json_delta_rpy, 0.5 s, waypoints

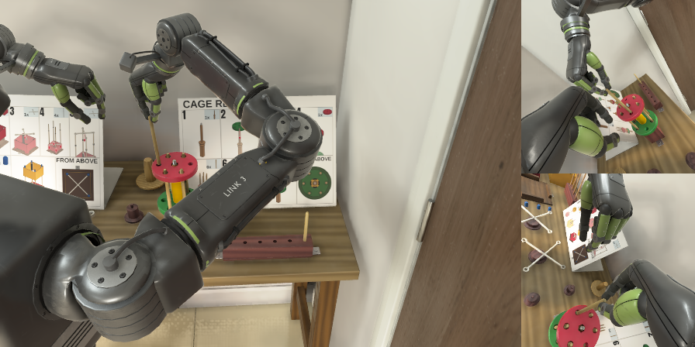R 475 30 347, -1 -1 -100, 34 94 -1, 0, tips 15 38 124, 16 56 126, 7 44 67, -10 42 59, -22 40 54. L 424 139 348, 13 -26 -96, -44 85 -29, 8, tips 15 -31 124, 16 -64 125, 6 -43 74, -10 -40 66, -22 -39 59. Base. Camera -232 -503 836, 74 30 -60, 38 -93 1

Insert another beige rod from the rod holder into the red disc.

{"right": {"position": {"x": -0.1, "y": -0.9, "z": -9.6}, "rotation": {"roll": 0.0, "pitch": -0.1, "yaw": 0.0}, "thumb": {"thumb_x": 0.5, "thumb_y": 5.6, "thumb_z": -1.7}, "index": {"index_x": 1.0, "index_y": -6.3, "index_z": -2.1}, "middle": {"middle_x": 0.0, "middle_y": -0.1, "middle_z": -0.2}, "ring": {"ring_x": -0.1, "ring_y": -0.7, "ring_z": 0.6}, "little": {"little_x": 0.6, "little_y": 0.2, "little_z": 0.6}}, "left": {"position": {"x": -0.1, "y": -0.1, "z": 0.1}, "rotation": {"roll": 0.1, "pitch": 0.0, "yaw": 0.0}, "thumb": {"thumb_x": -0.1, "thumb_y": -0.1, "thumb_z": 0.0}, "index": {"index_x": -0.2, "index_y": -0.4, "index_z": 0.0}, "middle": {"middle_x": 0.0, "middle_y": 0.1, "middle_z": 0.0}, "ring": {"ring_x": -0.1, "ring_y": 0.0, "ring_z": 0.0}, "little": {"little_x": 0.2, "little_y": 0.1, "little_z": 0.0}}, "base": {"forward": -0.1, "left": -0.1, "turn_left": 0.0}}
